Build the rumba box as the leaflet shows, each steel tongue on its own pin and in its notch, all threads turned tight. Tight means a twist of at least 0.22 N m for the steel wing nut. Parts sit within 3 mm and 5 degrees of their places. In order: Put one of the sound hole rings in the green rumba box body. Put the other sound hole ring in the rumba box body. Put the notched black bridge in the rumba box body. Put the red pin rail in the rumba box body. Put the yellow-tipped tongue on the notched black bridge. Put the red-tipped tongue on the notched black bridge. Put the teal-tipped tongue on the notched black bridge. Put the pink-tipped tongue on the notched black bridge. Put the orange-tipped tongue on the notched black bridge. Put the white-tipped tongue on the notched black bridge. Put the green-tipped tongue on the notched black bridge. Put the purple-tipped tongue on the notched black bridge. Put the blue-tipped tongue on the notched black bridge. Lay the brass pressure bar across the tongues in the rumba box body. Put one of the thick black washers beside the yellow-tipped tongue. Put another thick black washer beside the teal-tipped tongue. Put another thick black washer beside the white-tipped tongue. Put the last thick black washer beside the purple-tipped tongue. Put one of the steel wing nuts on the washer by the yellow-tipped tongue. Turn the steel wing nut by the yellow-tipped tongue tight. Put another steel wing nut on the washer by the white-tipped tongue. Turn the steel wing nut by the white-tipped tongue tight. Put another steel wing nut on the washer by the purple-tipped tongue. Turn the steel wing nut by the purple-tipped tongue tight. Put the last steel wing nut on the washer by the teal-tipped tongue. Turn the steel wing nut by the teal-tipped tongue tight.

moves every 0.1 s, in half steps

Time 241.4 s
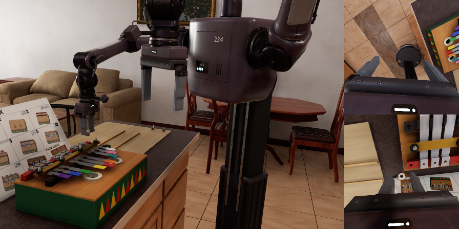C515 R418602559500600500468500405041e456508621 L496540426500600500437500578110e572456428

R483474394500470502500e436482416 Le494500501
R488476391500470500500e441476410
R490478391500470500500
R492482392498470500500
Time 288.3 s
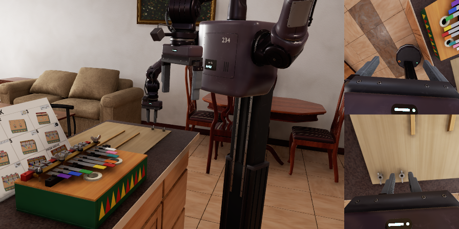C515 R477626700500600500405500532032e522500676 L507540457500600500437500578110e582456460

R513506534
hold
hold
R502498498
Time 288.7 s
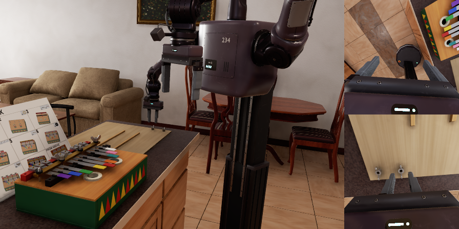C515 R478627703500600500405500532032e521501676 L507540457500600500437500578110e582456460

R504502501
R504518501e498518502
R504534499500502502500e496532501
R502542498
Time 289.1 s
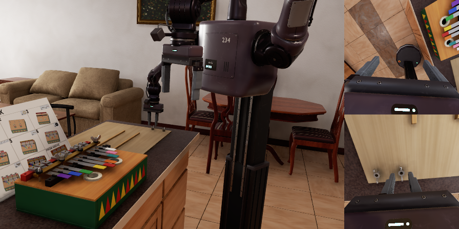C515 R479632703500600499405500533032e521504676 L507540457500600500437500578110e582456460

R502540498
R502524500
R504510501
R504502499
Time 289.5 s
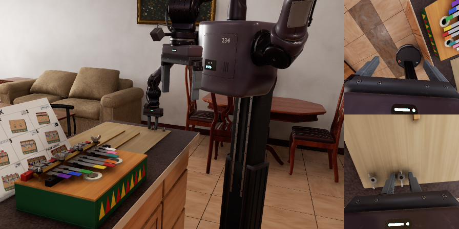C515 R478637703500600500406500533032e519509676 L507540457500600500437500578110e582456460

hold
R502498498500500500468
hold
hold
hold
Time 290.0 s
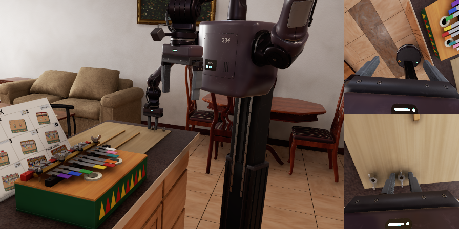C515 R478637703500600500405500533032e519509676 L507540457500600500437500578110e582456460

hold
hold
hold
hold
R501484494
